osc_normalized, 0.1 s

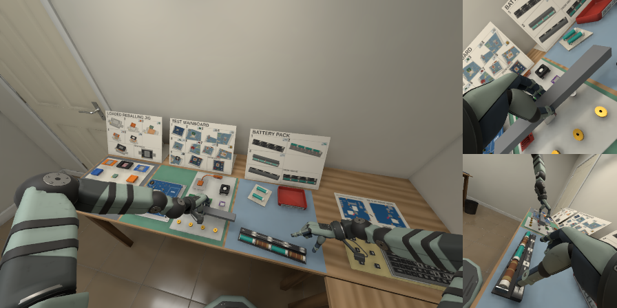R 362 -267 90, -26 50 -83, 43 83 37, 58, tips 12 -10 103, 13 85 105, 5 37 62, -8 34 55. L 486 134 86, 0 -19 -98, -95 30 -6, 24, tips 13 -17 104, 18 -54 106, 4 -54 105, -11 -53 103. Base. Camera 139 3 744, 74 3 -67, 4 -100 0

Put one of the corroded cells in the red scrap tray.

[-0.011, 0.004, -0.010, 0.012, 0.025, -0.114, -0.22, 0.000, 0.021, 0.001, 0.006, -0.023, 0.001, 0.000, 0.000, 0.000, 0.000, 0.000, 0.000, 0.000, 0.000, 0.000, 0.000, 0.000, 0.000, 0.78, 0.000, 0.000, 0.000, 0.000, 0.000, 0.000, 0.000, 0.000, 0.000, 0.000, 0.000, 0.000, 0.000, 0.000, 0.000]
